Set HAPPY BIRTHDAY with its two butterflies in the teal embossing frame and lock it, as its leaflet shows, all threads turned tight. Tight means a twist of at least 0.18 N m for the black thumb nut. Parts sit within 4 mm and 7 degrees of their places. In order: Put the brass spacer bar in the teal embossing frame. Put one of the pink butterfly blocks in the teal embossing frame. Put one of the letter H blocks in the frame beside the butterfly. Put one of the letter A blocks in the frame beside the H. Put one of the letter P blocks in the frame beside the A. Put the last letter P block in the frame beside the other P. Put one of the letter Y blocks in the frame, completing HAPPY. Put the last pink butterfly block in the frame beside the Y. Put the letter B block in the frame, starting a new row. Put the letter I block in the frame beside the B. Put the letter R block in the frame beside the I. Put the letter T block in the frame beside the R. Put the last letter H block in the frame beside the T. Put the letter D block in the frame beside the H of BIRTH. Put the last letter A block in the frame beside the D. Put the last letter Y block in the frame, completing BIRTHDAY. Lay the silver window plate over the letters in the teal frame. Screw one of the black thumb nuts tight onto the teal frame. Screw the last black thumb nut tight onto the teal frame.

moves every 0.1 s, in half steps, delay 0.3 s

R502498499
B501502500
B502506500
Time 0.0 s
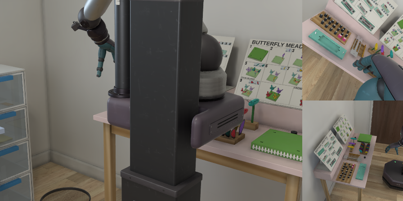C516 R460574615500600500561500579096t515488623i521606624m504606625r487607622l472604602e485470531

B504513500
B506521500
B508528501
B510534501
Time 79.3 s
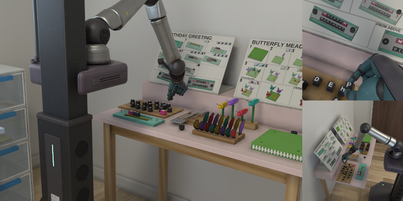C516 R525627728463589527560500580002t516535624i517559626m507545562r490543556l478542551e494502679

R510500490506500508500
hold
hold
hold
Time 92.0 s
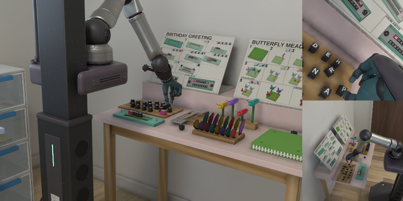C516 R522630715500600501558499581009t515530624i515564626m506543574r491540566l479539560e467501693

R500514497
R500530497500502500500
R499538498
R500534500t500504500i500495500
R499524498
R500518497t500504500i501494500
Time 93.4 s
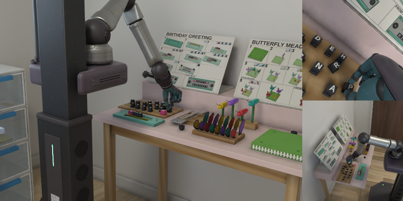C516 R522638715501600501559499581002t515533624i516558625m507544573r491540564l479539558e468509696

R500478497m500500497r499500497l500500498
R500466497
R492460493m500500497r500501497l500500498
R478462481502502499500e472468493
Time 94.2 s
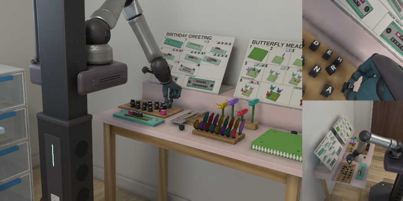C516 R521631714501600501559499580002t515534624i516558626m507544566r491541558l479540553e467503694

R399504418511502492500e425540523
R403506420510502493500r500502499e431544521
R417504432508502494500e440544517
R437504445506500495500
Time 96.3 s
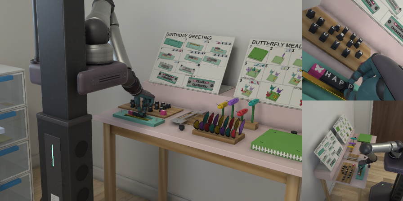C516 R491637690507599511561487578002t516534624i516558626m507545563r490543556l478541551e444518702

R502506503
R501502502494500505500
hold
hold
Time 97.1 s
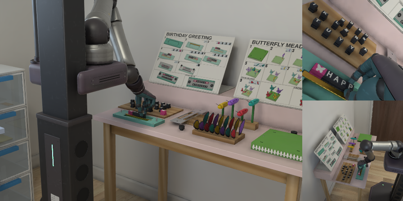C516 R491638691500600501561499579003t516534624i516558625m507545563r490543556l478541551e447512700

R498498497t500497500i500503500
R498492497t500495500i500504500
R498484497
R499472498t500499500i499504500m500499503r500498502l500499502
R500464500i499502500m500498504r500499504l500499503e489464486
R501462514m500499507r500497504l501498504
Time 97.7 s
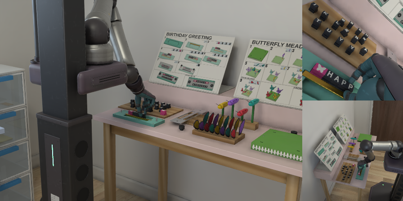C516 R490638690500600501561499579007t515531624i516561626m507545563r490543556l478541551e447512700

R501466534r500499505l501499505
R503476570r500500504
R501488599500498500500m499500502r500500504l500500503
R501494619m499500502
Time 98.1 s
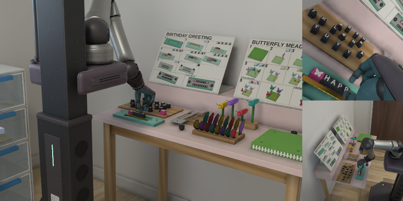C516 R490633691500600501561499579009t515529624i515564626m507543568r490541559l478540554e445507698

R501496622m500500502r500500502l500500502
R502494603500498500500m500500502
R502496576m500500502r500500501
R502496543e493502500
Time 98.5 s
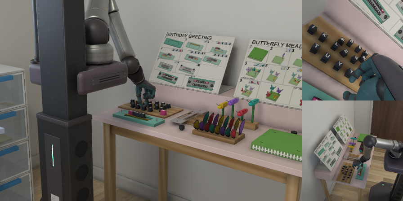C516 R490630708500600501560499580009t515529624i515564626m506543572r490540565l479539559e443500695

hold
hold
hold
hold
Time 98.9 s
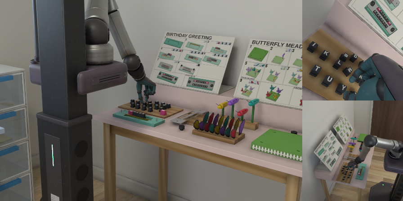C516 R491630721500600501560499580009t515529624i515564626m506543574r490540566l479539560e442498694

R500516497
R500530497500498500500
R500538497
R500534497t500504500i501494500
R499526498500498500500
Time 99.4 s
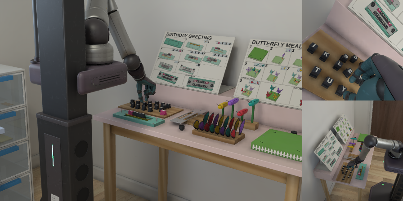C516 R491630721500600501560499580009t515529624i515564626m506543574r490540566l479539560e441499695

R499518498t499504500i500494500
Rt499504500i500494500
R500504497t500503499i500496498l500500499
Rt501507498i501492497m500500498r500500498l500500498
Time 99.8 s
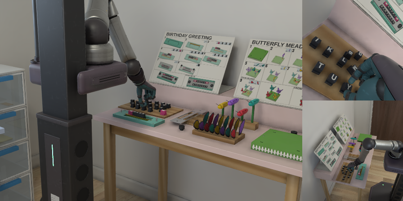C516 R491636721500600501559499581006t516531624i516561626m506543574r490540566l479539560e441505698

Rt502511496i502489495m500500497r500500497l501500497
Rm500500497r500500497
Rt501511497i502488496m500500497r500500497l501501497
R500494497m500500497r500500497
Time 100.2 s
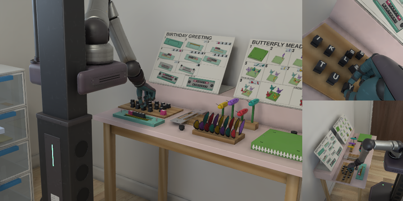C516 R491638721500600501559499581002t515533624i516558626m506543574r490540565l478539559e442506698

R500488497m500500497r500500497l500500498
R500478497i502489496m500500497r500500497l500500498
R500466497
R500460490502500499500m500500497r500501497l500501498
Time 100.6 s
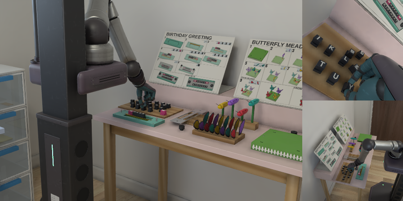C516 R491638721500600501559499581002t515533624i516558625m506543570r490540561l479540555e442506698

R502462476
R506472451505500496500m500500497l500501498
R507486422506502495500m500501498r499501499e490508503
R510498400510504493500e494530515
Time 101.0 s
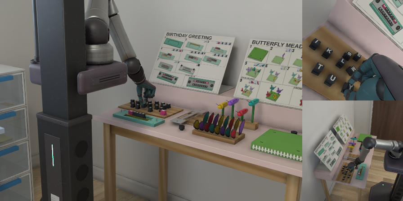C516 R491633721501600501559499581002t515533624i516557625m506544566r490541558l479540553e442502696

R510504390511504492500e501546522
R512506389511504492500m500501499r500502499l500501500e514556525
R513504393510504493500e521562524
R509504408508502494500
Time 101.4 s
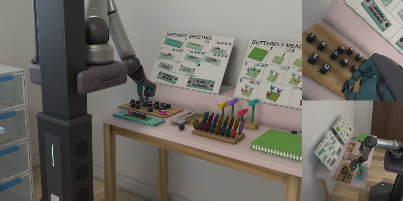C516 R492630710503600504559495581002t515533624i516557625m506545563r490542556l478541551e440501696

R506504428508502497500
R504502452
hold
R502500489502500499500
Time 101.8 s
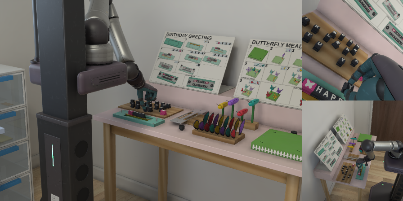C516 R494631693508599509560488579003t515533624i516557625m506546563r490543556l478542551e443510700

hold
hold
hold
R502510499498500504500t502512497
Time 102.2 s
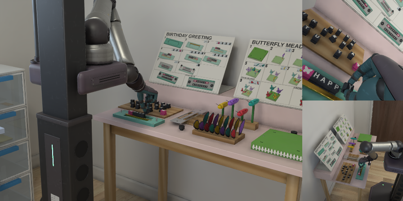C516 R494631688508599512561486578003t515533624i516557625m506546563r490543556l478542551e446515701

R502520499496498505500
R503524500
R502522499
R500518497
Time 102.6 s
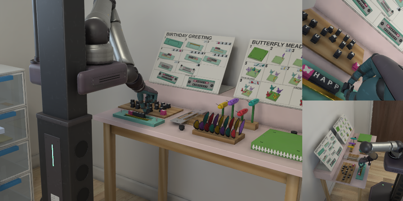C516 R494632688509599512561486578003t515533624i516557625m506546563r490543556l478542551e446515701

R499512496
R498508497
R496506495498500501500
R499506498494500505500
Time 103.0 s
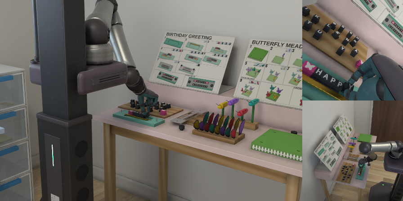C516 R495635688507599510560488579003t515534624i516558625m506546563r490543556l478542551e448518702

R500506503489500508500
R502508506487500512500
R504508505486500511500
R504504505489500508500
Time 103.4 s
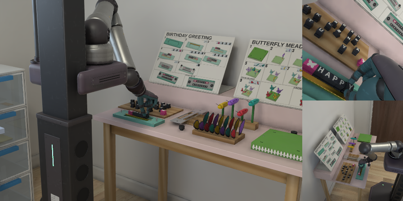C516 R494637687506599509560489579003t515533624i516557625m506546563r490543556l478542551e448519702

R501502502
hold
hold
hold
